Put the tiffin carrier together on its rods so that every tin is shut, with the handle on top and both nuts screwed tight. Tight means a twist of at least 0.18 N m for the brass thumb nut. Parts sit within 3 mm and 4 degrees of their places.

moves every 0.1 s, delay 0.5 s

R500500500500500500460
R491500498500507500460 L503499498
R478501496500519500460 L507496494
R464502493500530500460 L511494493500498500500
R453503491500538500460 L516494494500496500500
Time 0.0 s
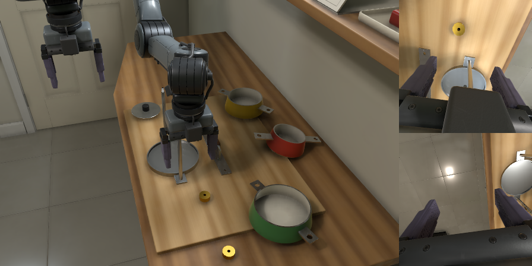C538 R431608437500600500596500529094e364503454 L495643409500600500404500471094e469605492

R446503491500543500463 L519496499500492500500
R443503490500545500500 L521497503500488500500
R442503490500545500500 L521499508500483500500
R442503490500545500500 L521500511500477500500
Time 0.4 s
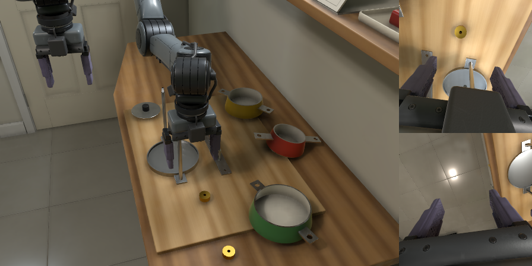C538 R424609436500600500600500509070e359503452 L497642407500600500404500471094e470604491

R442503490501545501500e447507504 L519502514500471500500
R442503490501545501500e446513505 L516502517500466500500
R443503490500544500500e444521507 L512502519500463500500
R445503490500544500500 L507503520500463500500
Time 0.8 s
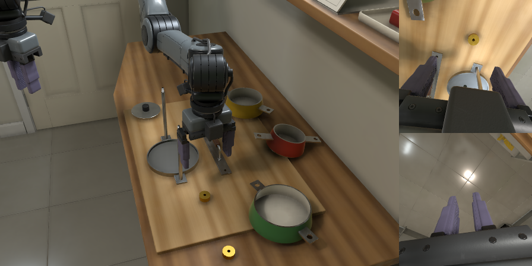C538 R400610431500600500584499446026e337506446 L506640407500600500410500457094e474601489

R451503491500539501500 L503504519500466499500
R461502493500532501500 L500502516501472499500
R476501495500521501500 L499501511501482500500
R491500498 L499501504500493500500
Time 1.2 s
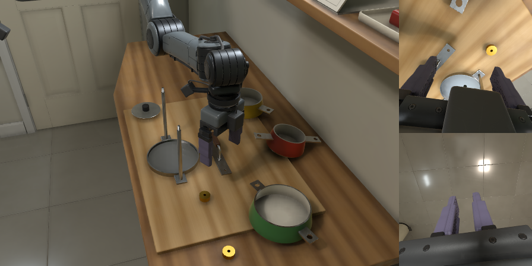C538 R374611427500600500530500405026e312511446 L514641414500600500439500421094e477604494

R499500499500501500500
R500500500500500500500
hold
B500499502
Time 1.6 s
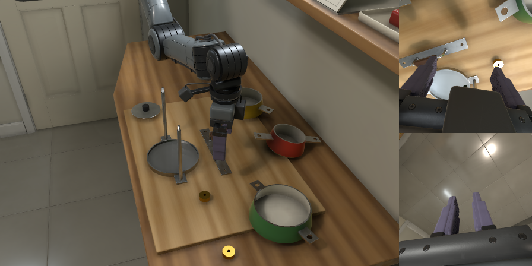C538 R355612423500600500476500403026e292518451 L515642422500600500482500402094e477611500

B501498507
B502496513
B503493520
B503490526
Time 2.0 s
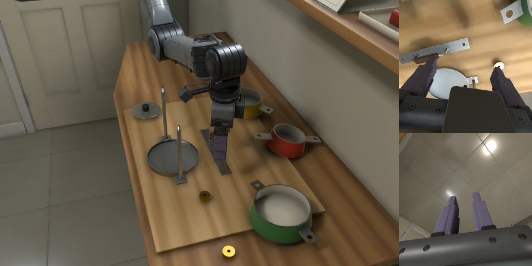C538 R354612423500600500472500404026e291519452 L515642422500600500486500401094e477612501

L500500500 B504488532
B506486539
B507485545
B507483550
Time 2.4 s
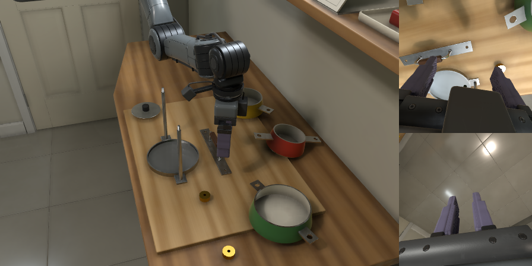C538 R356612421500600500475500403026e292519449 L517642425500600500488500401094e477612502

B508481554
B509479559
B509478564
B510476569
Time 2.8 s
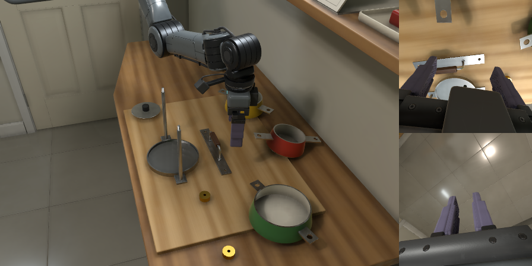C538 R365612414500600500486500401026e297519437 L525642436500600500499500400094e477612508

B511475572
B511474574
B512473577
B512473580
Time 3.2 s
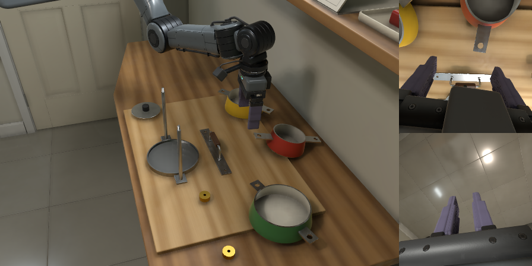C538 R381612405500600500503500400026e310519417 L535642454500600500516500401094e475612517

B512472581
B513472582
B513471583
B513471583
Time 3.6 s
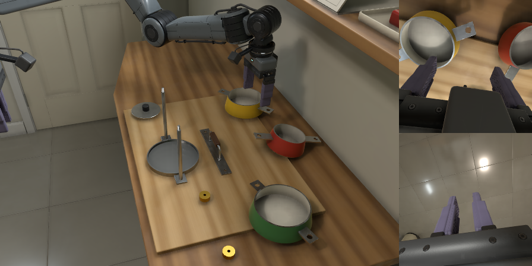C538 R404612399500600500526500403026e331519395 L542642481500600500538500407094e471612528

B513472582
B512472581
B512473580
B512473578
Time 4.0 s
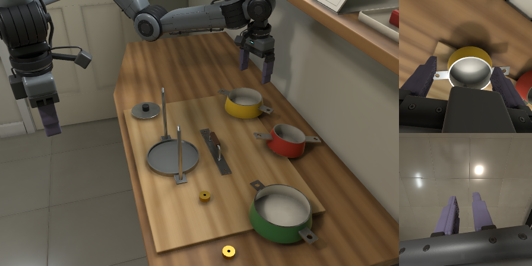C538 R430612397500600500549500413026e361519375 L544642512500600500560500420094e463612539

B512474575
B511475572
B510476569
B509478565
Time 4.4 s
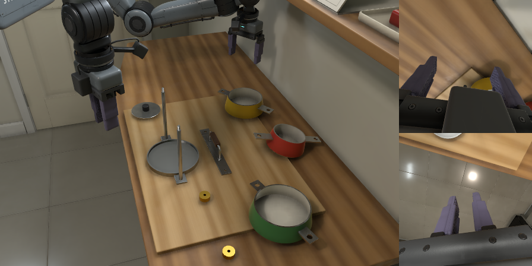C538 R456612403500600500569500428026e395519364 L538642542500600500578500438094e452612548

B509479560
B508481555
B507482551
B506484545
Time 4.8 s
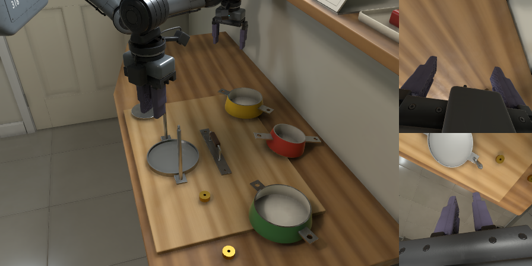C538 R478612413500600500584500446026e428519362 L525642567500600500590500457094e440612554

B506486539
B505489533
B504491527
B503493521
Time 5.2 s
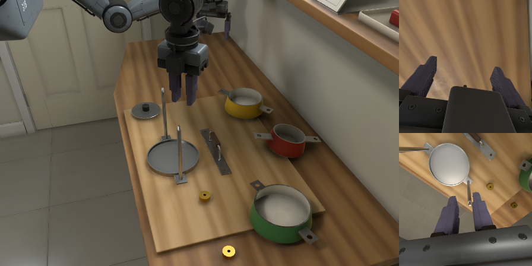C538 R493612425500600500593500462026e454519365 L512642585500600500597500474094e430612556

B502495515
B501497508
hold
hold
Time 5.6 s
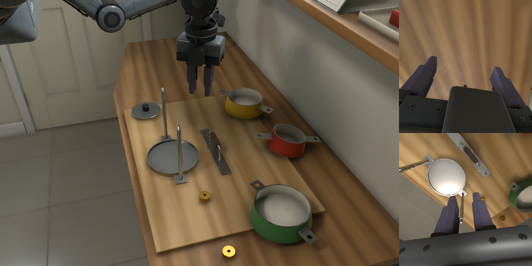C538 R502612434500600500596500473026e471519370 L502642595500600500599500486094e423612557

hold
hold
R508507491500511501500
R517515482501524502500
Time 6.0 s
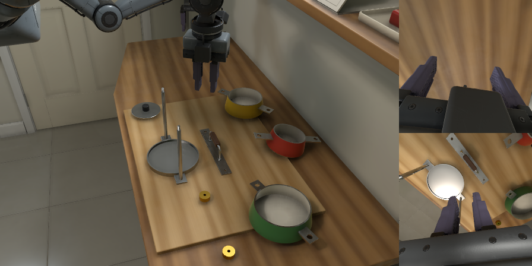C538 R504612437500600500597500477026e478519373 L498642598500600500599500490094e421612557

R523522475502534502500
R528526470502540503500
R531528467502543503500
R533529467503543502500
R534530467503544501500
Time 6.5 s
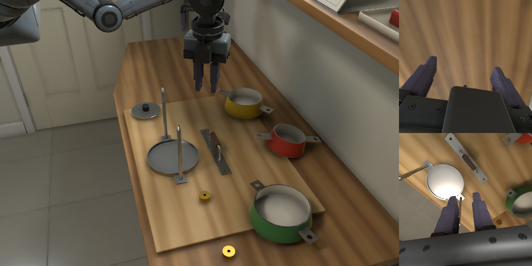C538 R506613436499600500595501470026e478520372 L498642598500600500599500489094e421612557

R535529466504544500500e498529490
R537528467504544500500e498529491
R539528468504544499500
R542526472504544498500
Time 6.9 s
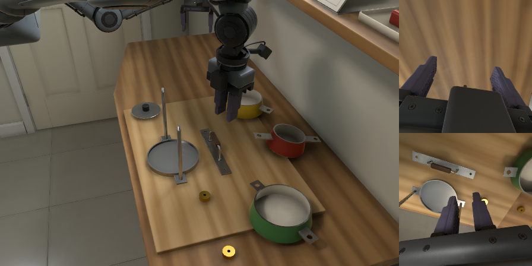C538 R518624423496600504563506422026e477529366 L498642598500600500599500489094e421612557

R543523475503542498500
R539518480502536498500
R532513487502527497500
R518507494501515498500
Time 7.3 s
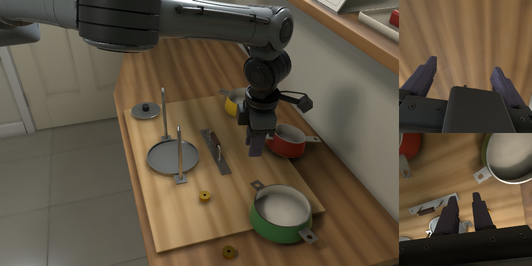C538 R533638408499599512500512401026e477541362 L498642598500600500599500489094e421612557

R506502499
hold
R500500501
hold
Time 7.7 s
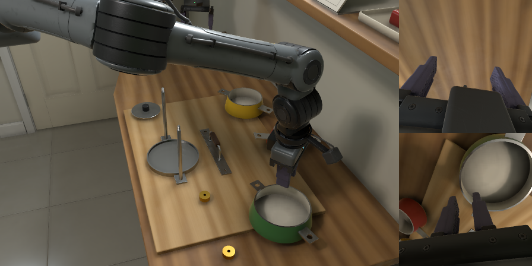C538 R551648397509599514442517420026e480550366 L498642598500600500599500489094e421612557

hold
hold
R500500501
hold
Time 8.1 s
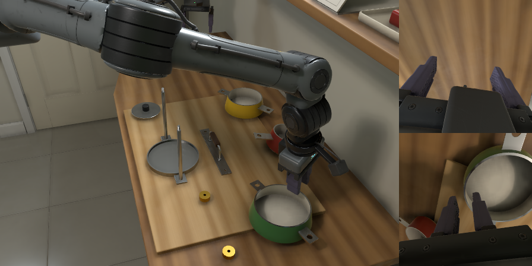C538 R556650395512598513432518429026e481552368 L498642598500600500599500489094e421612557

hold
hold
R501506501
R502512502500501500500
R502517502
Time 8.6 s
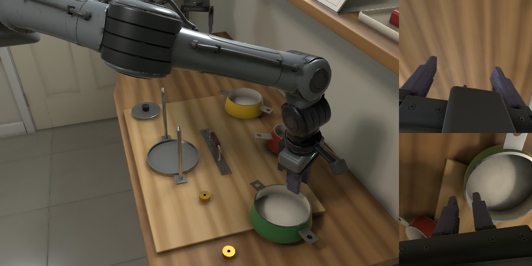C538 R556650395513598513433518428026e481552368 L498642598500600500599500489094e421612557

R503518502
R502515502
R502511502
hold
hold
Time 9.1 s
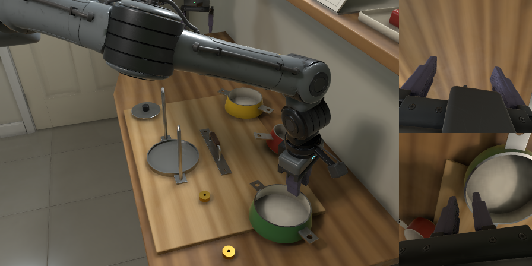C538 R556652396512598513432518429026e482553369 L498642598500600500599500489094e421612557

R500500500500500499474
hold
hold
hold
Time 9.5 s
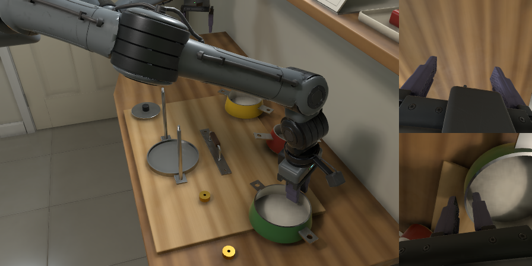C538 R557659397513598513432518429026e483557372 L498642598500600500599500489094e421612557

hold
hold
hold
hold
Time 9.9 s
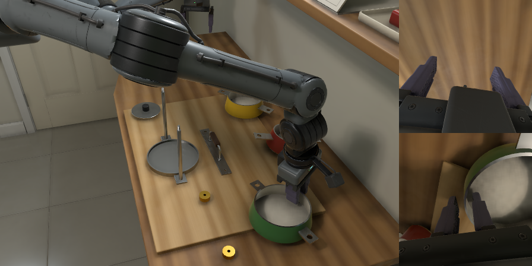C538 R557659397513598513432519429026e483557371 L498642598500600500599500489094e421612557

hold
hold
R500501499
hold
hold
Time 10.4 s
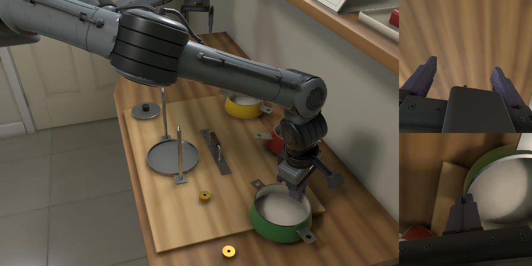C538 R557659397513598513432519429004e483557371 L498642598500600500599500489094e421612557

R498494501
R495486504
R489475510500502500500
R481466517500503501500e490480483
R474461522500503501500e487479482
R471458526500503501500e487482483
R469458528500504501500e488485485
R468459528500504501500e490487489
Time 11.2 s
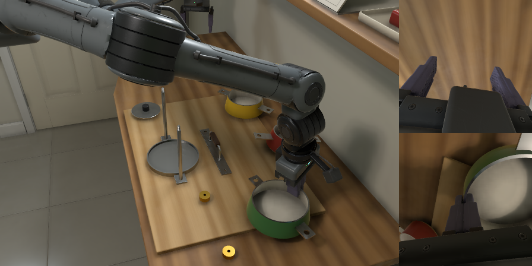C538 R556655398514598513432519429004e482555369 L498642598500600500599500489094e421612557

R467459528499503501500e493486493
R466460529499503501500e496487497
R466461530500503501500e497483499
R465463530500503501500e499474504
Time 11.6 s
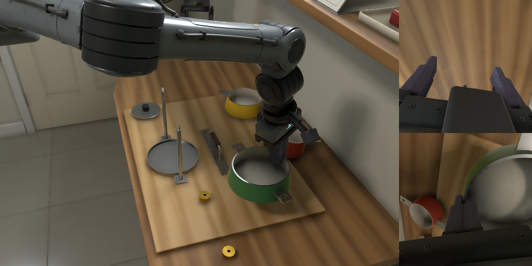C538 R544638408514598513428519433004e476547361 L498642598500600500599500489094e421611557

R464468531500503501500e500468508
R463475532499503501500e503470512
R460487533499504501500e507480516
R459498534500504501500e509483518
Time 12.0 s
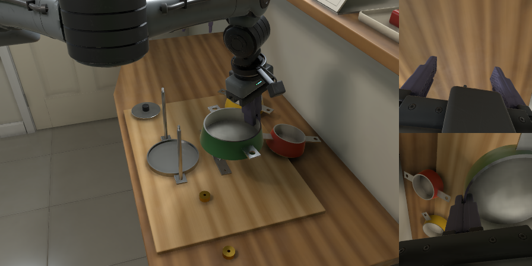C538 R529620421515598512424519437004e473541357 L498642598500600500599500489094e421611557

R463508528500504501500e509484519
R471514518500504501500
R482521508
R490526501500501501500
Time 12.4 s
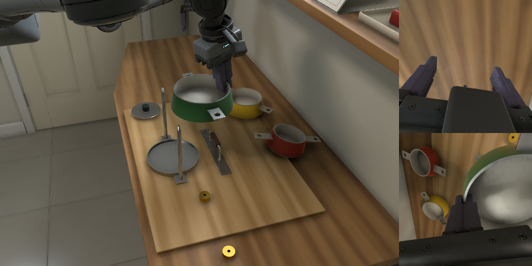C538 R513608434516598511421519441004e473530360 L498642598500600500599500489094e421611557

R496525499
R499520499
R500510500
R500502500
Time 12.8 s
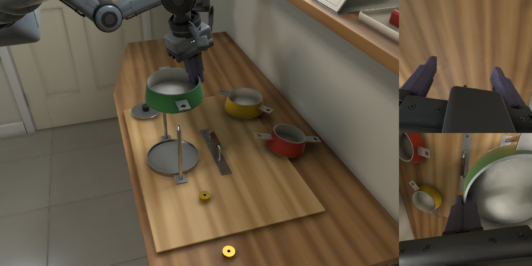C538 R498612444516598510418519446004e476524367 L498642598500600500599500489094e421612557

hold
hold
R500501500499500501500
R500502500498500501500
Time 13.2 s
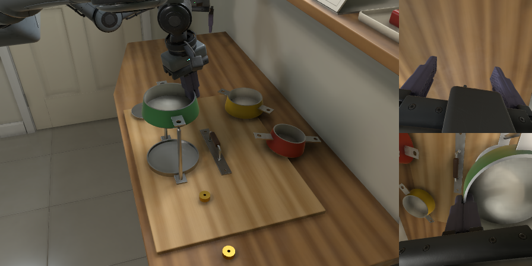C538 R497622444516598510417519447004e479529368 L498642598500600500599500489094e421612557

R500505500
R500507500
R500508500
R500508500
R500508500
R500507499
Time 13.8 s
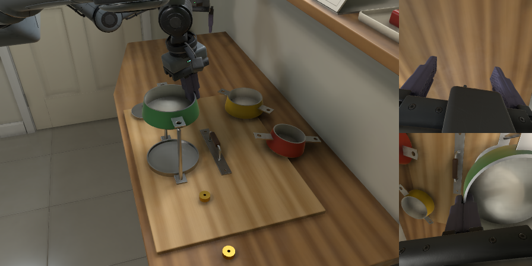C538 R497623444516598509417518447004e479530369 L498642598500600500599500489094e421612557

R500504500
hold
hold
hold
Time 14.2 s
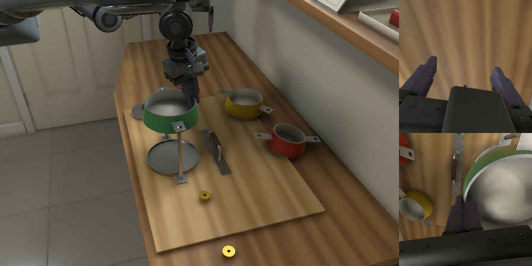C538 R497627444516598508417518446004e480531370 L498642598500600500599500489094e421612557

R500507499
R500516500
R500523500
R500527500
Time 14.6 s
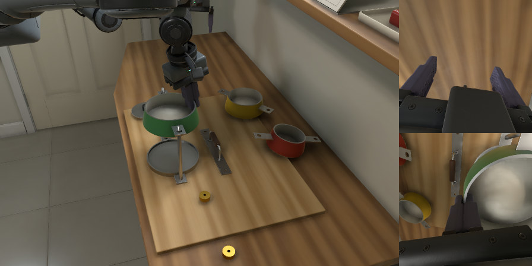C538 R497629444516598508417518447004e481533371 L498642598500600500599500489094e421612557

R500530500
R499531500
R500529499
R500527499
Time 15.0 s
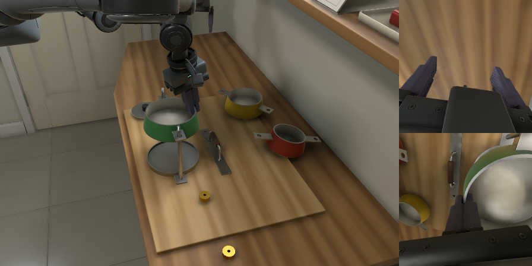C538 R497634444516598508417518447004e482535371 L498642598500600500599500489094e421612557

R500523500e502518502
R499518500e501517500
R499511499
R500506499
